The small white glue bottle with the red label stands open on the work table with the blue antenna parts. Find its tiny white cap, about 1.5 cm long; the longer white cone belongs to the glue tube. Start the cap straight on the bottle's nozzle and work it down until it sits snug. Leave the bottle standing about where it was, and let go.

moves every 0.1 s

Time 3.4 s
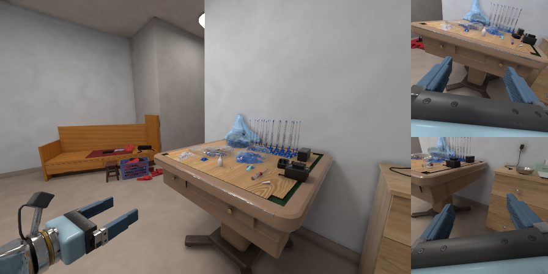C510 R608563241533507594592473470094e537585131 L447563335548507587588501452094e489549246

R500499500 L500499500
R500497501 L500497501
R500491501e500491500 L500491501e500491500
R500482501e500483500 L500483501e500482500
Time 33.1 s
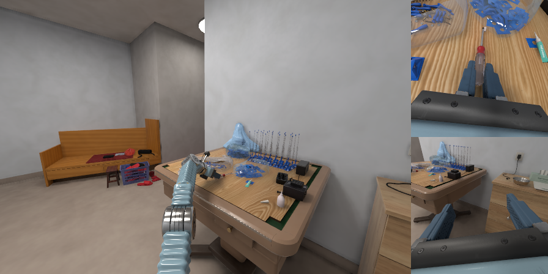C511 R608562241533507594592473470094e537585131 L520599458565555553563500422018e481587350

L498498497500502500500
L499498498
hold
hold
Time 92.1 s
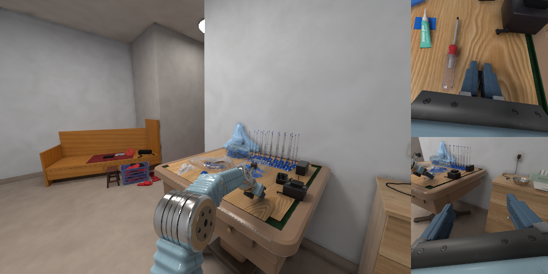C511 R608563241533507594592474470094e537585131 L568601409560565547561500421012e491553314

L504498495500513500500
L505498493500516500500
L505498491500518499500
L505498490500519499500
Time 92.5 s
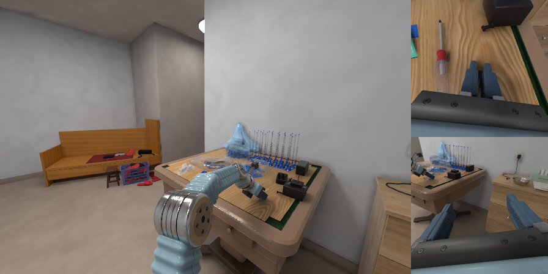C511 R608563241533507594592474470094e537585131 L570601406569565532542500409012e490555318

L505498490500519499500
L505498490500519499500
L504499491500519500500
L503500492500517500500
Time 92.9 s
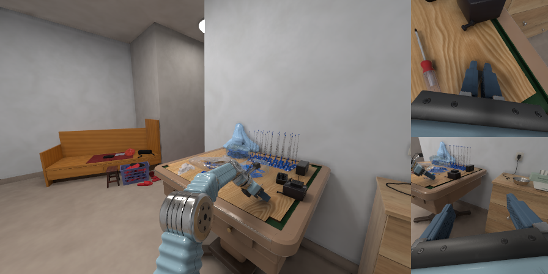C511 R608563241533507594592474470094e537585131 L573601402575565513517500401012e491559323

L503499493500515500500
L502499494500512499500
L501500495500510500500
L500500497499508500500
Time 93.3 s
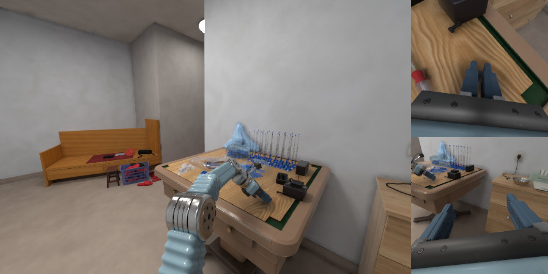C511 R608563241533507594592474470094e537585131 L573601400577564501501500400012e493562328

L500499498499506500500
L500500499
L500501499
hold
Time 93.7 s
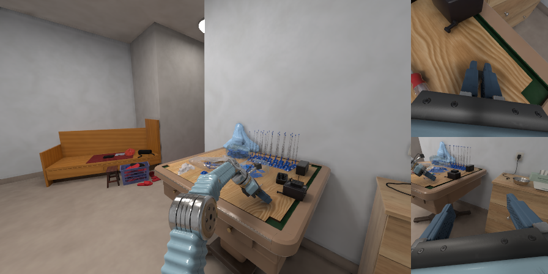C511 R608563241533507594592474470094e537585131 L574602400577564497497500400012e494564330

hold
hold
L499499499501500500510
L499499499501500500505
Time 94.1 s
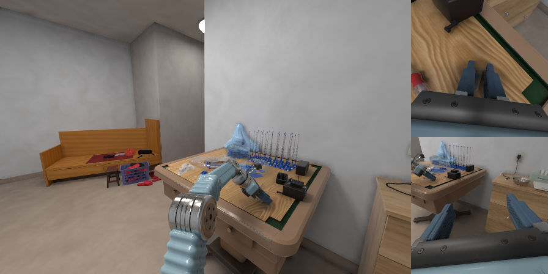C511 R608563241533507594592474470094e537585131 L574602400577564498497500400021e494564329

L499498499500500500503
hold
hold
hold
L500498500
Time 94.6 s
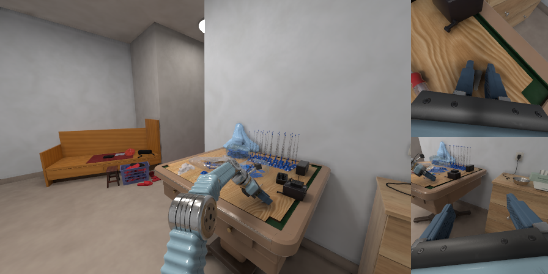C511 R608563241533507594592474470094e537585131 L573602400577564498497500400024e494564329

L500495500
L499491499500500500504
L497484499
L494478500500500500508
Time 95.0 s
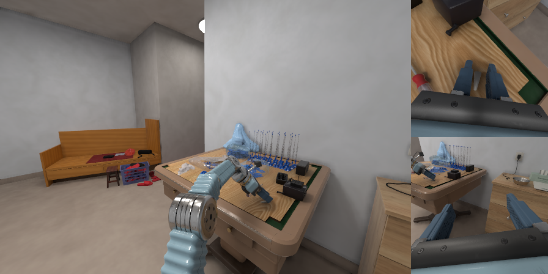C511 R608563241533507594592474470094e537585131 L573598400576564498497500400034e494564329

L490473500
L486471500500500500507
L484473500
L485478500500500500504
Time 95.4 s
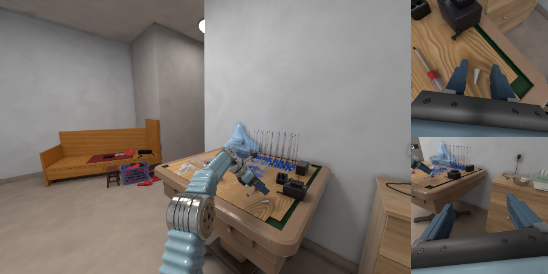C511 R608563241533507594592474470094e537585131 L568588400576565498497500400046e493564329

L488485499
L492489499
L496494499
hold
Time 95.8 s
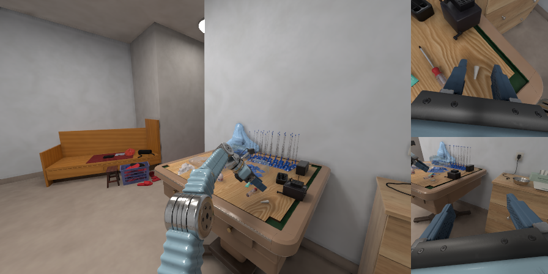C511 R608563241533507594592474470094e537585131 L565584400576565498497500400046e492563329

hold
hold
hold
hold
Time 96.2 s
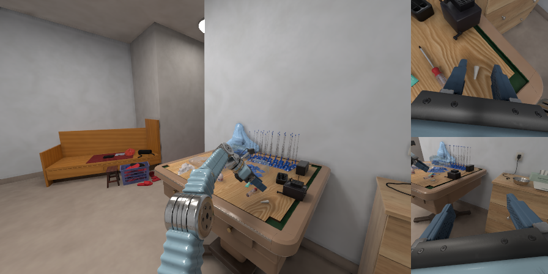C511 R608563241533507594592474470094e537585131 L565584400576565498497500400046e492563329

hold
hold
hold
hold
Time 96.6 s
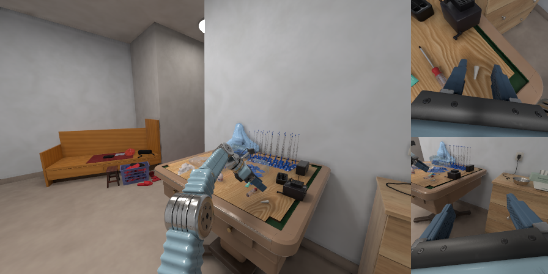C511 R608563241533507594592474470094e537585131 L565584400576565498497500400046e492563329

done
